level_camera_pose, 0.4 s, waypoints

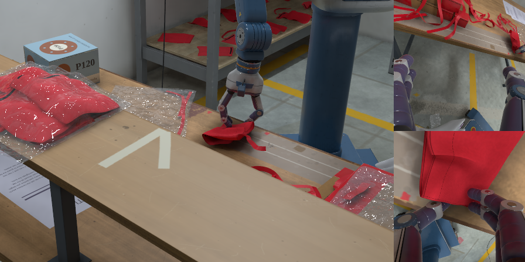R 120 819 1487, -12 99 -6, -98 -11 16, 24, tips 0 -21 144, 12 19 146, -12 21 146. L 593 687 1423, -66 57 -49, -73 -33 60, 126, tips 0 75 145, 12 -74 147, -12 -74 147. Camera 1598, 1 49 87, 100 -2 0
R530705622488599494402489516024t500500500i500500500m500500500 L648672606434557451427467560126t500500500i500500500m500500500

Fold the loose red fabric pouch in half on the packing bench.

R532706621486599502402486516024t500501500i500499500m500498500
